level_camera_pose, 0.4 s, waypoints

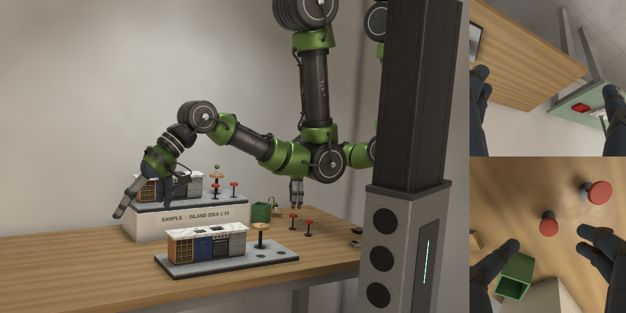R 242 472 1846, -1 100 0, 8 0 -100, 66, tips 0 -42 145, 12 41 146, -12 41 147. L -194 307 1106, -35 91 22, -54 0 -84, 126, tips 0 75 145, 12 -74 147, -12 -74 147. Base. Camera 580, 1 17 99, 100 -4 0
R561618711499600500508500400066t500500500i500500500m500500500 L452577527465591522446500416126t500500500i500500500m500500500 B500500500

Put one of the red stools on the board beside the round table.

R561626712500600500508500400054t500507500i500494500m500494500 L452577526466591522446500416126
